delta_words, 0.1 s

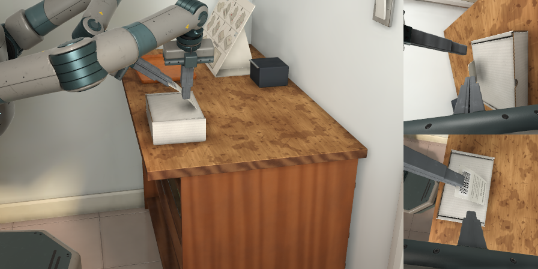R -46 540 1471, -7 94 34, 98 0 20, 0. L -103 525 1537, 80 58 15, -57 82 -10, 0. Base. Camera 682, 0 41 91, 100 0 0

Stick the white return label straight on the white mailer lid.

R down 2 away 4 tipnear 1 L left 4 down 12 near 1 tipaway 0 close 1 B500500500
